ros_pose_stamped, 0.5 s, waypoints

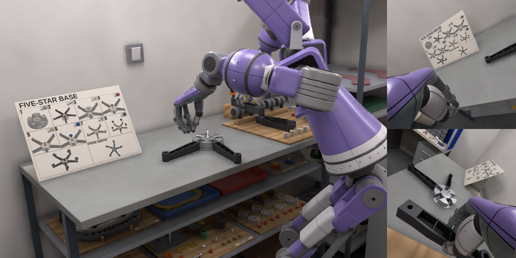R 328 -344 136, 1 -1 -100, 66 75 0, 23, tips 15 27 124, 23 66 125, 6 65 125, -10 42 57. L 380 338 222, 0 0 -100, -97 24 0, 0, tips 14 -41 123, 22 -50 125, 4 -50 125, -13 -51 122. Base. Camera 24 1486 582, 28 -92 -29, -96 -28 -4
right_pose: {position: {x: 0.3275, y: -0.3444, z: 0.1361}, orientation: {x: 0.353, y: 0.936, z: -0.003, w: 0.009}}
right_gripper: {position: 0.0227}
right_thumb: {thumb_x: 0.0153, thumb_y: 0.0275, thumb_z: 0.1239}
right_index: {index_x: 0.0233, index_y: 0.0656, index_z: 0.1251}
right_middle: {middle_x: 0.0060, middle_y: 0.0648, middle_z: 0.1250}
right_ring: {ring_x: -0.0100, ring_y: 0.0422, ring_z: 0.0566}
left_pose: {position: {x: 0.3801, y: 0.3381, z: 0.2221}, orientation: {x: -0.617, y: 0.787, z: 0.001, w: 0.000}}
left_gripper: {position: 0.0000}
left_thumb: {thumb_x: 0.0140, thumb_y: -0.0412, thumb_z: 0.1232}
left_index: {index_x: 0.0217, index_y: -0.0502, index_z: 0.1254}
left_middle: {middle_x: 0.0042, middle_y: -0.0497, middle_z: 0.1250}
left_ring: {ring_x: -0.0130, ring_y: -0.0511, ring_z: 0.1217}
base: {forward: 0.0000, left: 0.0000, turn_left: 0.000}

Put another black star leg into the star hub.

right_pose: {position: {x: 0.4386, y: -0.2931, z: 0.1324}, orientation: {x: 0.610, y: 0.792, z: -0.017, w: 0.021}}
right_gripper: {position: 0.0081}
right_thumb: {thumb_x: 0.0182, thumb_y: 0.0562, thumb_z: 0.1130}
right_index: {index_x: 0.0215, index_y: 0.0502, index_z: 0.1201}
right_middle: {middle_x: 0.0054, middle_y: 0.0505, middle_z: 0.1191}
right_ring: {ring_x: -0.0099, ring_y: 0.0421, ring_z: 0.0566}
left_pose: {position: {x: 0.3800, y: 0.3379, z: 0.2222}, orientation: {x: -0.617, y: 0.787, z: 0.001, w: 0.000}}
left_thumb: {thumb_x: 0.0149, thumb_y: -0.0435, thumb_z: 0.1225}
left_index: {index_x: 0.0213, index_y: -0.0476, index_z: 0.1247}
left_middle: {middle_x: 0.0043, middle_y: -0.0486, middle_z: 0.1244}
left_ring: {ring_x: -0.0130, ring_y: -0.0510, ring_z: 0.1217}
